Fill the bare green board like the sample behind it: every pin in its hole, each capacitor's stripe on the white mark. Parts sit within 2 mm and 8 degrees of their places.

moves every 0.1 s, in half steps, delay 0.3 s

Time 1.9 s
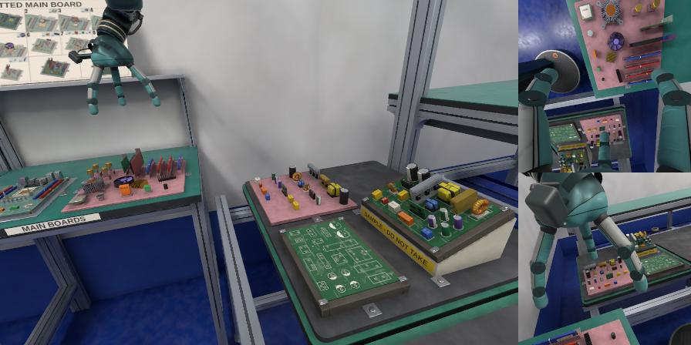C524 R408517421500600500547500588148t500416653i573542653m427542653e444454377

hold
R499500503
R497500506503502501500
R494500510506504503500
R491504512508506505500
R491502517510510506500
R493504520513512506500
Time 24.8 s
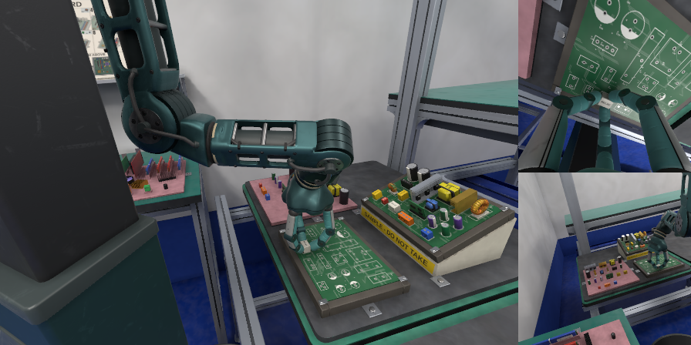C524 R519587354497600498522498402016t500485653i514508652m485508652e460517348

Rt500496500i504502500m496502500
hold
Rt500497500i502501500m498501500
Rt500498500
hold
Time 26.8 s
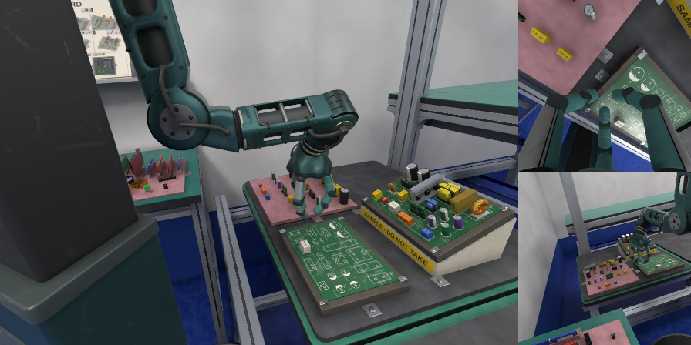C524 R525580379498600498544499410025t500479652i518511652m482510653e468517349

R524512595504474498500
R521518575504480498500
R512516545502488499500
R507510521502494499500
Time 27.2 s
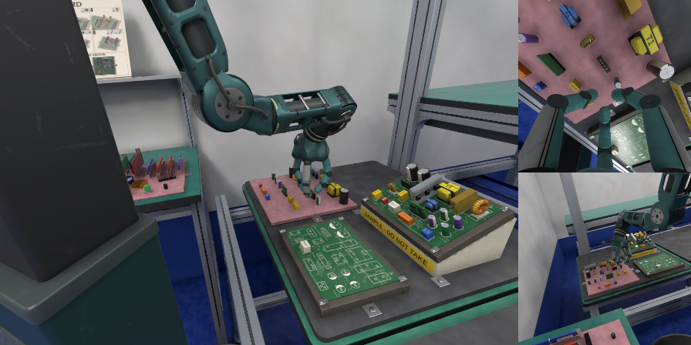C524 R531581404499600499564500423025t500479652i518511652m482510653e483513359

R501508506
R501506502
R500504500
R502502499500500500500
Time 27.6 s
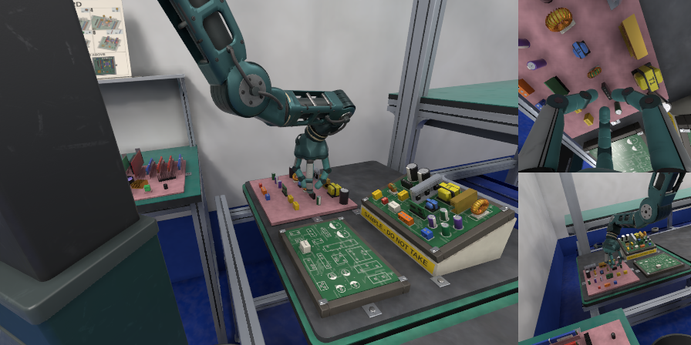C524 R534584412500600500570500428025t500479652i518511652m482510653e491509366

hold
R500500500
hold
hold
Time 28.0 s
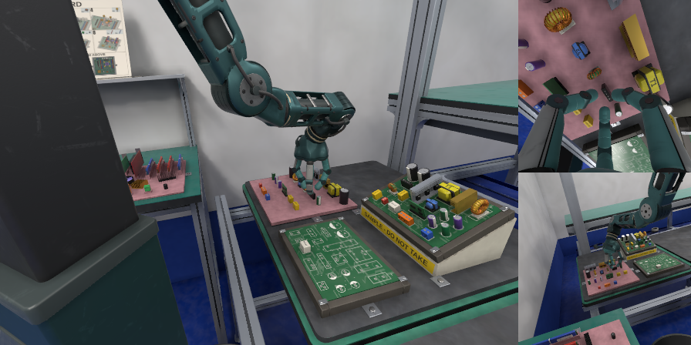C524 R534585412500600500570500428025t500479652i518511652m482510653e491509367

R500504500
R502510499
R503516501
R500518500
R500514500
R500510500
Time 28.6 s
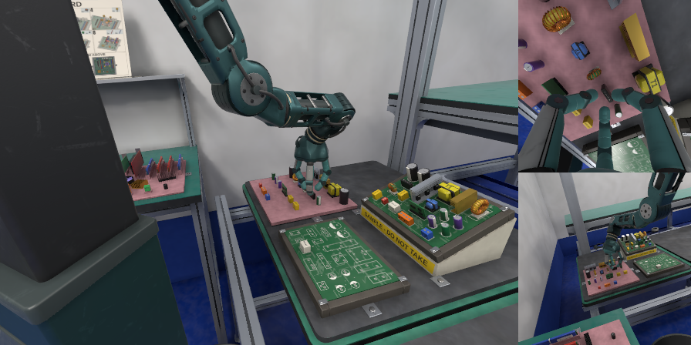C524 R534586412500600500570500428025t500479652i518511652m482510653e492509367

hold
hold
hold
Rt500505500i496498500m505497500
